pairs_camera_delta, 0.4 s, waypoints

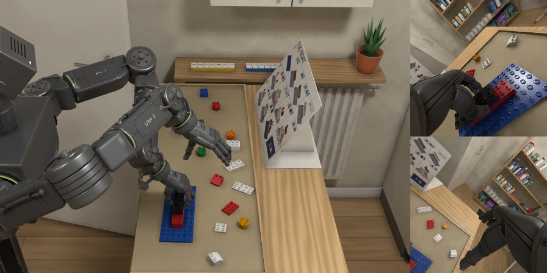R 3 50 1262, -1 77 63, 100 2 0, 81, tips 13 -10 103, 18 89 104, 3 90 105, -11 90 102, -24 88 86. L -78 197 1516, -1 77 64, -100 -3 2, 27, tips 13 -18 104, 20 -58 106, 5 -58 106, -9 -36 47, -18 -35 43. Base. Camera 1172, 1 -77 -64

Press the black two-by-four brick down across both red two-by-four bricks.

R: position x=+0 y=+0 z=+0 | L: position x=+0 y=+8 z=+7 rotation rx=+0.0 ry=-0.1 rz=+0.1 grip=-16 thumb thumb_x=+4 thumb_y=-33 thumb_z=-13 index index_x=-1 index_y=+17 index_z=-6 middle middle_x=-1 middle_y=+16 middle_z=-7 ring ring_x=+0 ring_y=+0 ring_z=+0 little little_x=+0 little_y=+0 little_z=+0 | base forward=+0 left=+0 turn_left=+0.0
